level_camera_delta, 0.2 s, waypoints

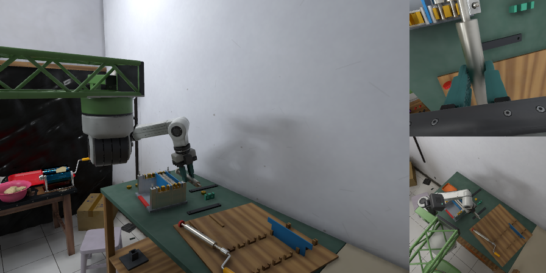R -58 402 1015, 19 98 10, 82 -22 53, 24. Base. Camera 569, 1 21 98, 100 -4 0

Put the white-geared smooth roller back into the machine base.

R456498535502500497476 B500500500
